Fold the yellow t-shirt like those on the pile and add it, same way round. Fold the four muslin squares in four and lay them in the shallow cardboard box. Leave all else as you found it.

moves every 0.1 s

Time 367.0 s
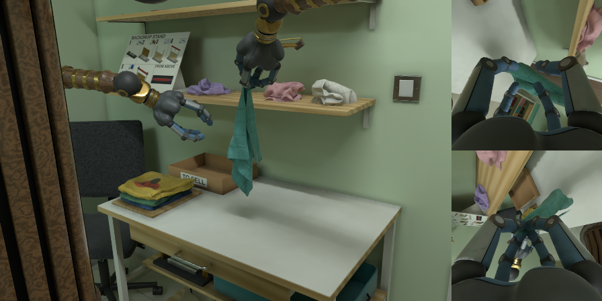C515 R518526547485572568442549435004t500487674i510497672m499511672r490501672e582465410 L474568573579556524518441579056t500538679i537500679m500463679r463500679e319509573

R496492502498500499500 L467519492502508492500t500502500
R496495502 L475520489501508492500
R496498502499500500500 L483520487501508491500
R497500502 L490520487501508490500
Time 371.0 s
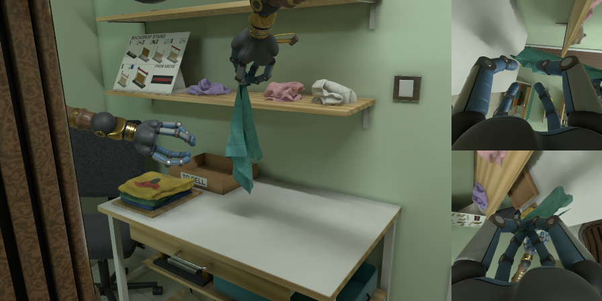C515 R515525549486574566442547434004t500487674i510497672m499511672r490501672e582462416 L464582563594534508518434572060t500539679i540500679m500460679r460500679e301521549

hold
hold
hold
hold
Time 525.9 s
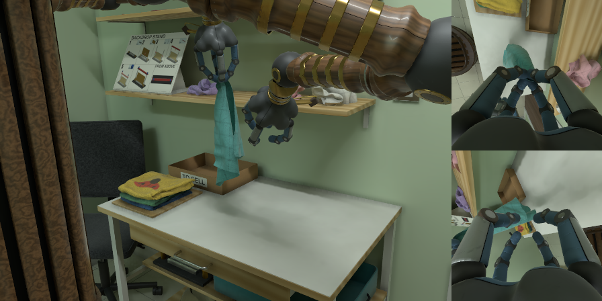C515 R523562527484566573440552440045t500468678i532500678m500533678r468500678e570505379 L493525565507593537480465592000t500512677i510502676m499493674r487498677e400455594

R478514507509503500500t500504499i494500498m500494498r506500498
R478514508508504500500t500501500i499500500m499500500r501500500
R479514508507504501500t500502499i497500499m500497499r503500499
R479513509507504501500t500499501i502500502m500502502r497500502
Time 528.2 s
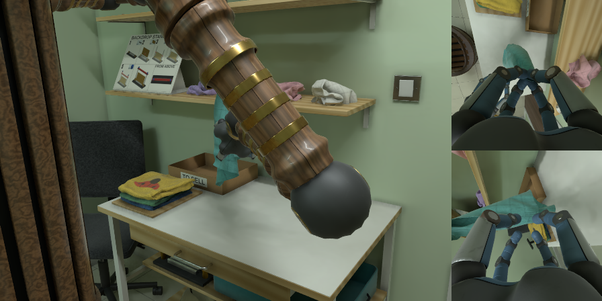C515 R504572542492543590432564464039t500471679i530500679m500530679r471500679e535550378 L493525565507593537480465592000t500512677i510502676m499493674r487498677e400455594

R506483507501496500500i499500500e523486511
R505485506501496500500e522486511
R505485506501496500500e522484510
R505486507501497500500e522483511
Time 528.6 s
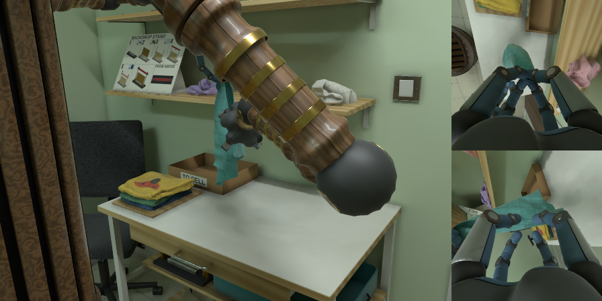C515 R506566545487542590434564460039t500471679i529500679m500530679r470500679e545544382 L493525565507593537480465592000t500512677i510502676m499493674r487498677e400455594

R505486507501497500500e522482511
R505487506501496500500e521482510
R505487506501496500500t500501500m500499500e521481510
R504488507501496499500r501500500
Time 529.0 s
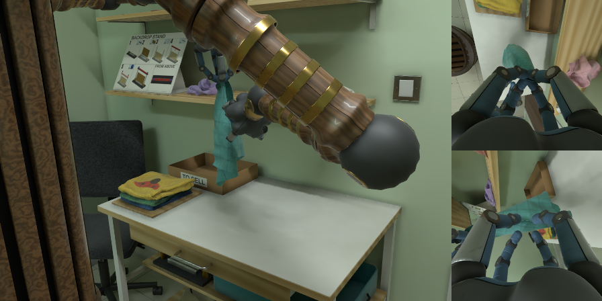C515 R509560548482541589436564457039t500471679i529500679m500529679r470500679e554536386 L493525565507593537480465592000t500512677i510502676m499493674r487498677e400455594

R503488508502496500500
R499487510502495500500
R496487513502495500500t500501500m500499500
R494489514502496500500i499500500r501500500
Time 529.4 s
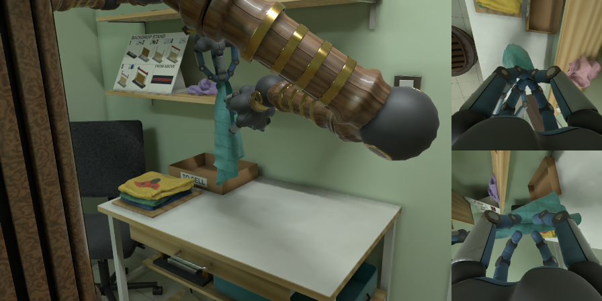C515 R509555553475539589440565454037t500472679i529500679m500529679r471500679e562527393 L493525565507593537480465592000t500512677i510502676m499493674r487498677e400455594

R493491514502496500500
R493496513501496500500
R495502511
R497509509
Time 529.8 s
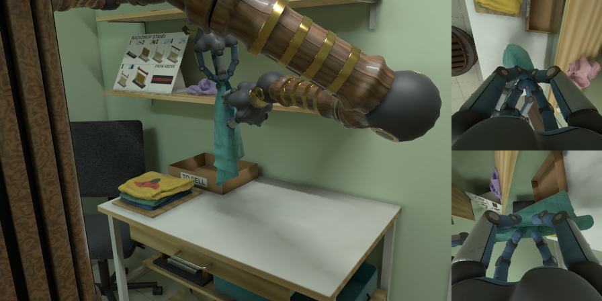C515 R507553559471538588442566452036t500472679i528500679m500528679r472500679e566523400 L493525565507593537480465592000t500512677i510502676m499493674r487498677e400455594

R497514508
R496516506
R496517505e494511507
R495516505e493511507
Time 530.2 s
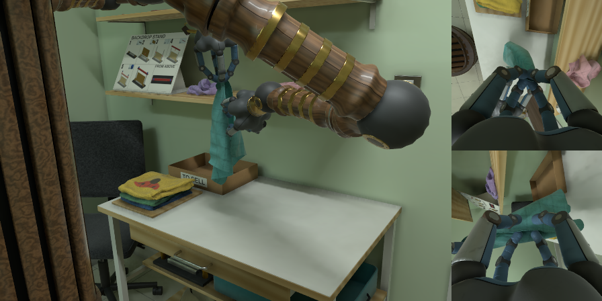C515 R506560562471538588442566452036t500472679i528500679m500528679r472500679e563527403 L493525565507593537480465592000t500512677i510502676m499493674r487498677e400455594

R495515504500500500500e494510507
R494513503
R495512502
R497509502
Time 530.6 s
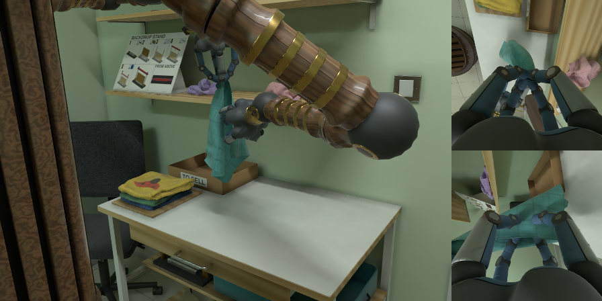C515 R504567564470538588442566452036t500472679i528500679m500528679r472500679e560532404 L493525565507593537480465592000t500512677i510502676m499493674r487498677e400455594

R497505501
R498502500
hold
hold
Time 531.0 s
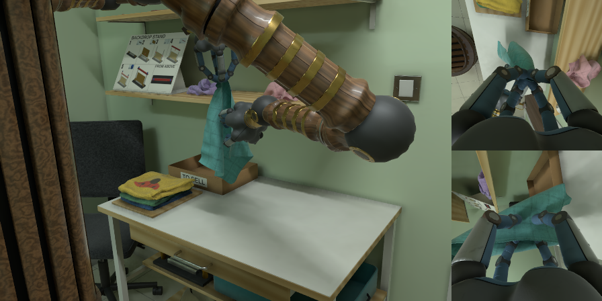C515 R504568564471538588442566452036t500472679i528500679m500528679r472500679e560533405 L493525565507593537480465592000t500512677i510502676m499493674r487498677e400455594

hold
hold
hold
hold
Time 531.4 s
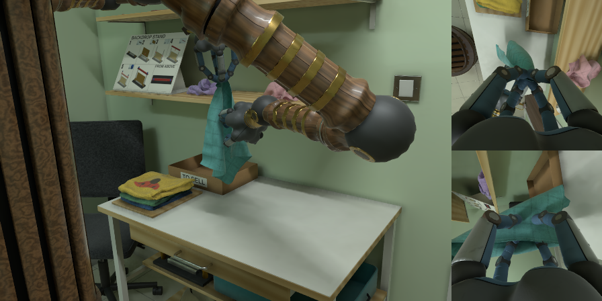C515 R504568564471538588442566452036t500472679i528500679m500528679r472500679e560533405 L493525565507593537480465592000t500512677i510502676m499493674r487498677e400455594

hold
hold
hold
hold
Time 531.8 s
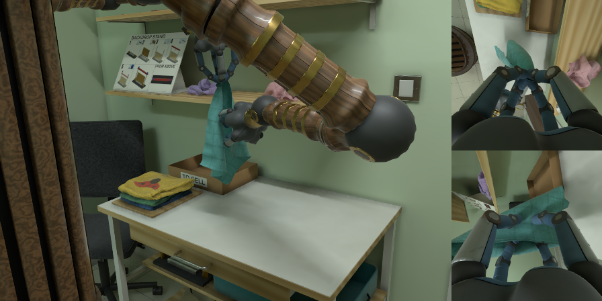C515 R504568564471538588442566452036t500472679i528500679m500528679r472500679e560533405 L493525565507593537480465592000t500512677i510502676m499493674r487498677e400455594

hold
hold
hold
hold
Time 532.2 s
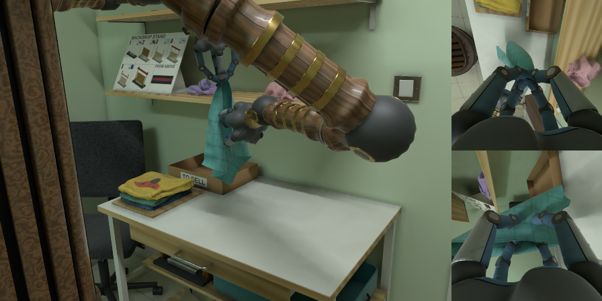C515 R504568564471538588442566452036t500472679i528500679m500528679r472500679e560533405 L493525565507593537480465592000t500512677i510502676m499493674r487498677e400455594

hold
hold
hold
hold
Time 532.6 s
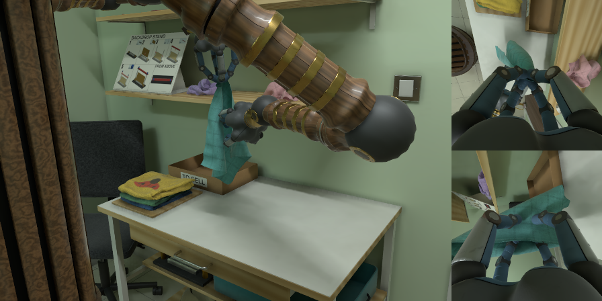C515 R504568564471538588442566452036t500472679i528500679m500528679r472500679e560533405 L493525565507593537480465592000t500512677i510502676m499493674r487498677e400455594

hold
hold
R498502499
R498506498500501500500
R498509497
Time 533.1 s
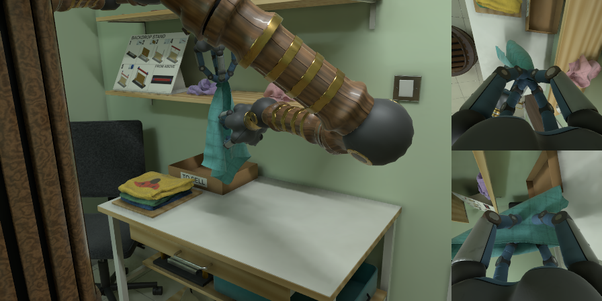C515 R504570564471538588441566453036t500472679i528500679m500528679r472500679e559534404 L493525565507593537480465592000t500512677i510502676m499493674r487498677e400455594

R498511496500502500500
R498512496
R497512496500502500500
R498512496500502500500
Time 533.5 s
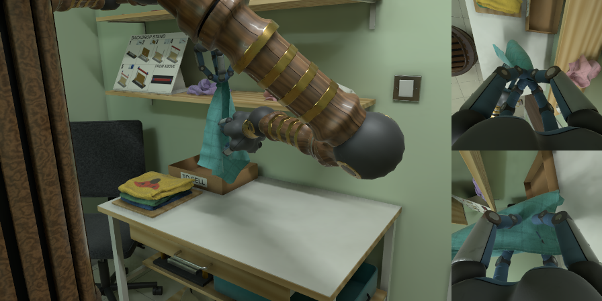C515 R503576562474538589440566454036t500472679i528500679m500528679r472500679e555539401 L493525565507593537480465592000t500512677i510502676m499493674r487498677e400455594

R498512496500502500500
R498511496500502500500
R498509496500502500500
R499507497
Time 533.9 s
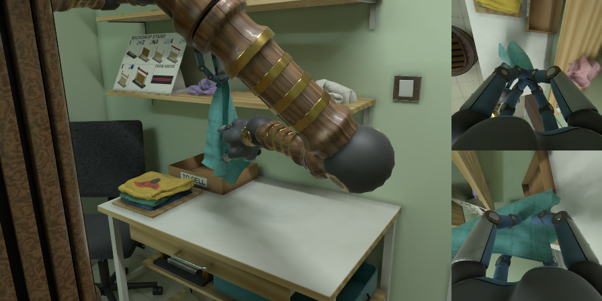C515 R503581561476537590438565456036t500472679i528500679m500528679r472500679e550543398 L493525565507593537480465592000t500512677i510502676m499493674r487498677e400455594

R499505498500501500500e494506499
hold
hold
hold
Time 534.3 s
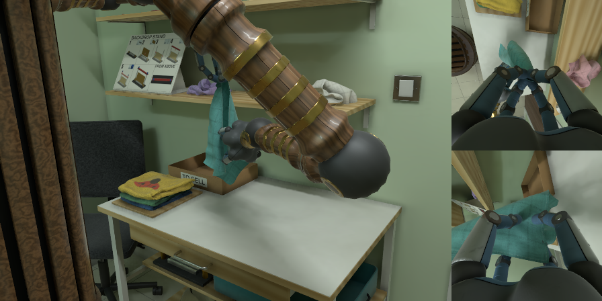C515 R503582561477537590438565457036t500472679i528500679m500528679r472500679e548545397 L493525565507593537480465592000t500512677i510502676m499493674r487498677e400455594

hold
hold
hold
hold
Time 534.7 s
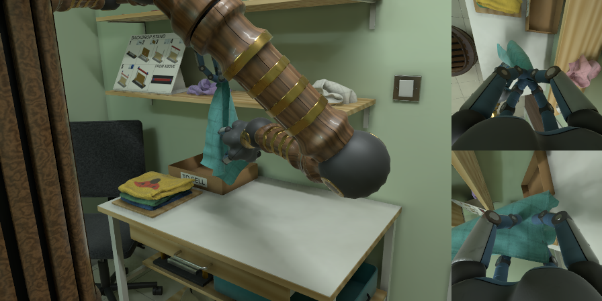C515 R503582561477537590438565457036t500472679i528500679m500528679r472500679e548545398 L493525565507593537480465592000t500512677i510502676m499493674r487498677e400455594

hold
hold
hold
hold
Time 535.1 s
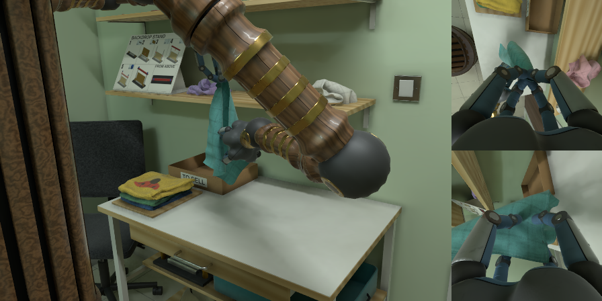C515 R503582561477537590438565457036t500472679i528500679m500528679r472500679e548545398 L493525565507593537480465592000t500512677i510502676m499493674r487498677e400455594

hold
hold
hold
R498500497500501500500t500501500i499500500m500499500r501500500
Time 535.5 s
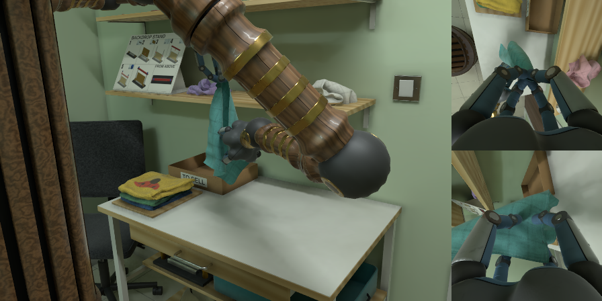C515 R503582561477537590438565457036t500472679i528500679m500528679r472500679e548545398 L493525565507593537480465592000t500512677i510502676m499493674r487498677e400455594

R497502496500502500500t500502500i498500500m500497500r502500500
R496504494500503500500t500503499i496500499m500495498r504500499
R497505492500504500500t500509496i488500495m500488494r512500495
R496505491500504500500t500514493i481500490m500481490r519500490
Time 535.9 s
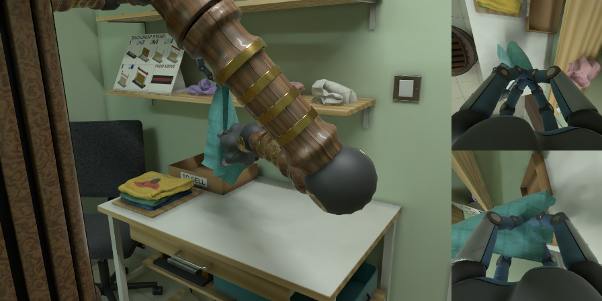C515 R503584558481537591436565460020t500479676i520500676m500519675r480500676e542550393 L493525565507593537480465592000t500512677i510502676m499493674r487498677e400455594

R496504492500504500500t500515492i479500488m500479488r521500488
R496504493500504500500
R497504494500504499500t500506497i490501495m501490495r510500495
R498503495500503499500r509500495
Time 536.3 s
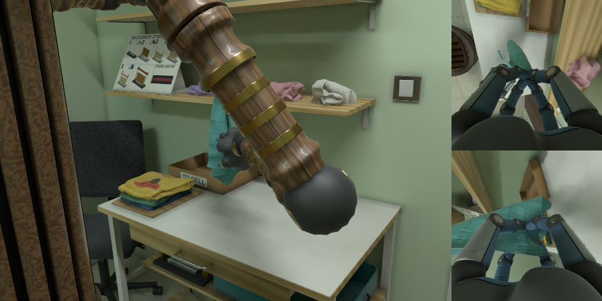C515 R502586555487537592434566464005t500486673i512498672m499511672r488500672e533556388 L493525565507593537480465592000t500512677i510502676m499493674r487498677e400455594

R498501497i491502495
Rt500505498i492502496m501492496r508500496
R499500499t500504499i493502497m501493497r507500497
Rt500503499i494502498m501494498r506500498
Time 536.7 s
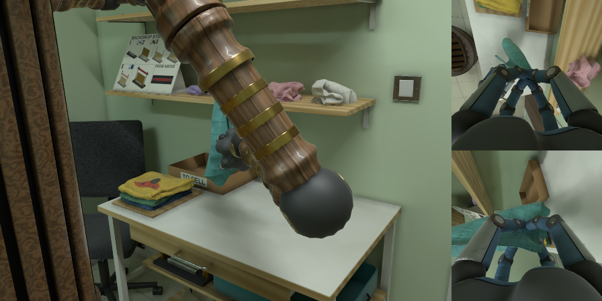C515 R501586555487537592434566464005t500486674i512498673m499511673r488500673e531556388 L493525565507593537480465592000t500512677i510502676m499493674r487498677e400455594

Ri495502498m501495498r505500498
Rt500501500i498502499m501498499r502500500
Rt500500501i500502501m501500501r499500501
Rt500498502i503502502m501503502r497500502
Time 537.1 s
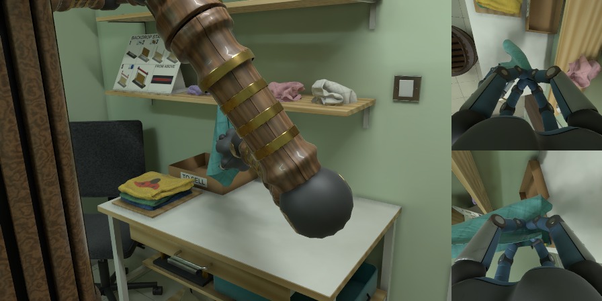C515 R501586554487537592434566464008t500485676i513499675m499513675r487500674e531556387 L493525565507593537480465592000t500512677i510502676m499493674r487498677e400455594

Ri503501502m501503502r497500502
Rt500494503i508501504m501508504r492500504
Rt500494503m500508504
Rt500495501
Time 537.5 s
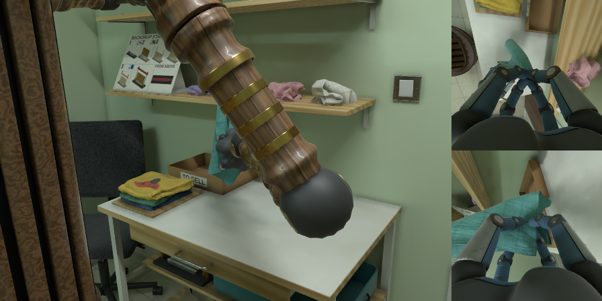C515 R501586555487537592434566464021t500479679i520500679m500520679r480500678e531556387 L493525565507593537480465592000t500512677i510502676m499493674r487498677e400455594

Rt500498500
Rm500501500
hold
hold
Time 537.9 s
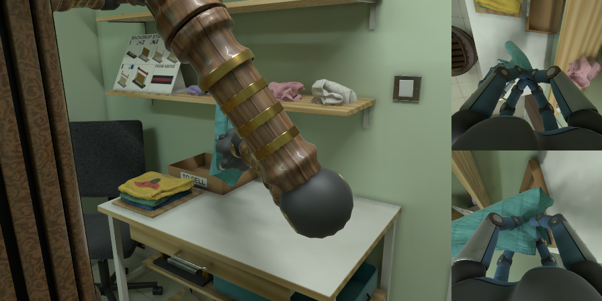C515 R501586555487537592434566464024t500478679i521500679m500522679r479500678e531556387 L493525565507593537480465592000t500512677i510502676m499493674r487498677e400455594

hold
hold
hold
hold
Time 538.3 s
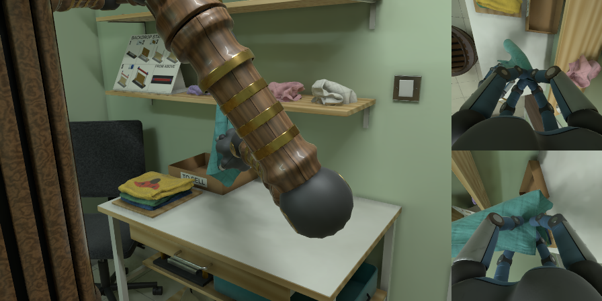C515 R501586555487537592434566464024t500478679i521500679m500522679r479500678e531556387 L493525565507593537480465592000t500512677i510502676m499493674r487498677e400455594

Rt500497500i503500500m500503500r497500501
hold
Ri503500500
Rr498500500
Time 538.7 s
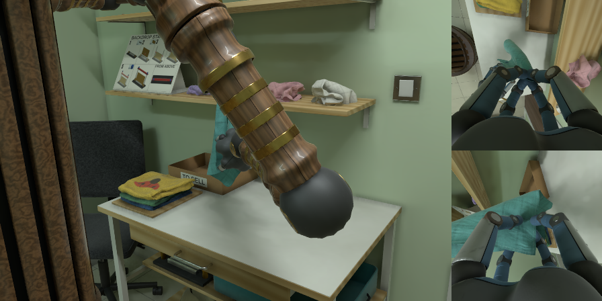C515 R501586555487537592434566464029t500475679i524500679m500524679r476500679e531556387 L493525565507593537480465592000t500512677i510502676m499493674r487498677e400455594

Rt500498500i503500500m500503500r497500500
hold
Rm500502500
hold
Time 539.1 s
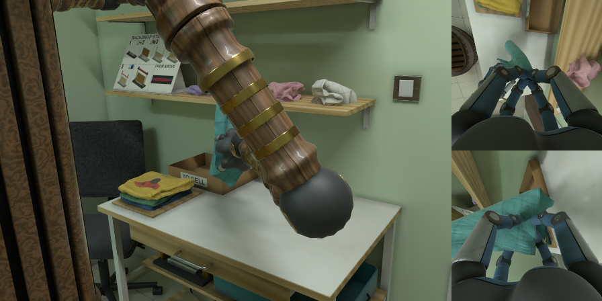C515 R501586555487537592434566464033t500473679i527500679m500527679r474500679e531556387 L493525565507593537480465592000t500512677i510502676m499493674r487498677e400455594

R499499499
R499499496
R500499494
R500500492
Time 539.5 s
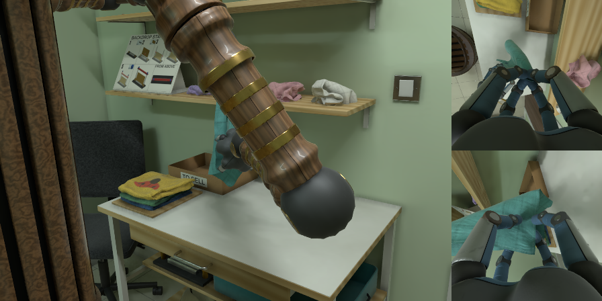C515 R502586553487537592434566464034t500473679i527500679m500527679r474500679e531556386 L493525565507593537480465592000t500512677i510502676m499493674r487498677e400455594

R499500492
R499500494
R500500495
hold
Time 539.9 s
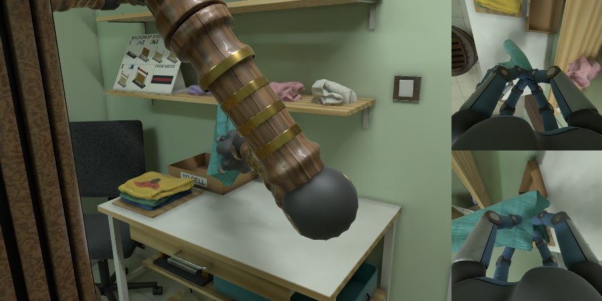C515 R502586550487537592434566464034t500473679i527500679m500527679r474500679e532555384 L493525565507593537480465592000t500512677i510502676m499493674r487498677e400455594

hold
hold
hold
hold
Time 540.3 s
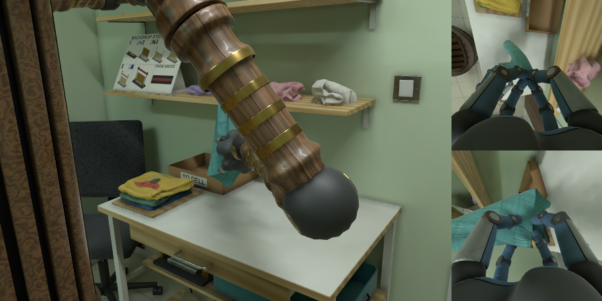C515 R502586550487537592434566464034t500473679i527500679m500527679r474500679e532555383 L493525565507593537480465592000t500512677i510502676m499493674r487498677e400455594

hold
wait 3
R498498498
R498497497
R499496496
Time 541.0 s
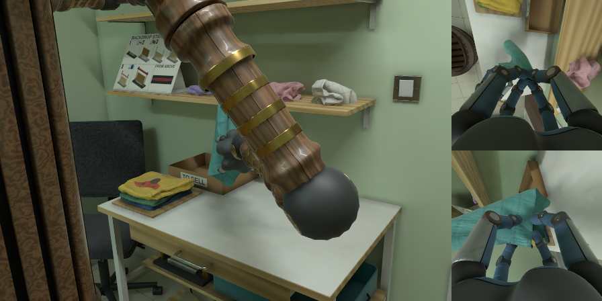C515 R502586550487537592434566464034t500473679i527500679m500527679r474500679e532555383 L493525565507593537480465592000t500512677i510502676m499493674r487498677e400455594

R499495495e497500498
R498495495e497500497
R498495495i499500500m500499500e501499498
R499496495e502498499
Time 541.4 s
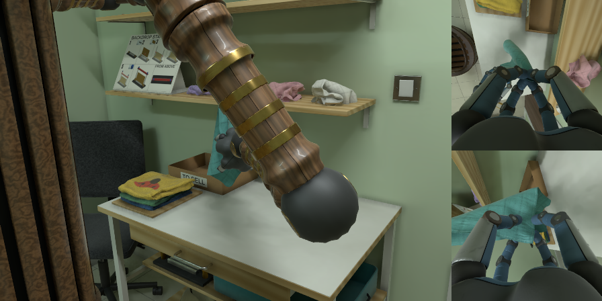C515 R502584548487537592434566464033t500473679i526500679m500527679r474500679e531554381 L493525565507593537480465592000t500512677i510502676m499493674r487498677e400455594

R499496496e502498499
R499497497e502498500
R499498498e502499501
Re502500502
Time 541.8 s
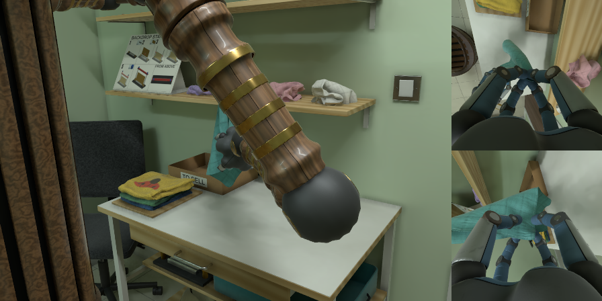C515 R502583547487537592434566464033t500473679i526500679m500526679r474500679e531554380 L493525565507593537480465592000t500512677i510502676m499493674r487498677e400455594

R498499499
hold
hold
hold
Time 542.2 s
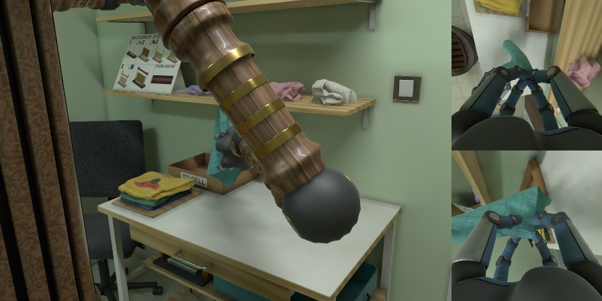C515 R502583547487537592434566464033t500473679i526500679m500526679r474500679e531554379 L493525565507593537480465592000t500512677i510502676m499493674r487498677e400455594

hold
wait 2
R499499498t500503500i497500500m500497500r503500500
R499498497t500504498i494500497m500494497r506500497
Rt500502500i498500500m500498500r502500500
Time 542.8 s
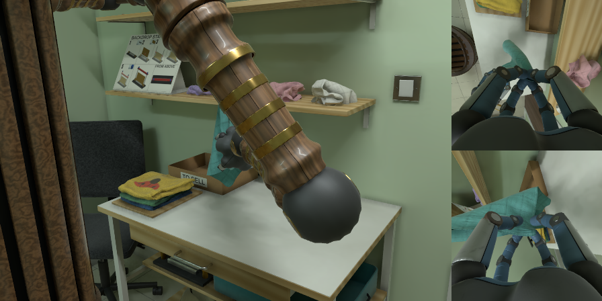C515 R502583546487537592434566464026t500477678i522500678m500522677r477500678e531554379 L493525565507593537480465592000t500512677i510502676m499493674r487498677e400455594

R499499499t500502500i499500500m500499500r502500500
Rt500507497i489500495m500489495r511500495
Rt500501501i499500501m500499501r501500501
Rt500501500i498500499m500499499r502500499
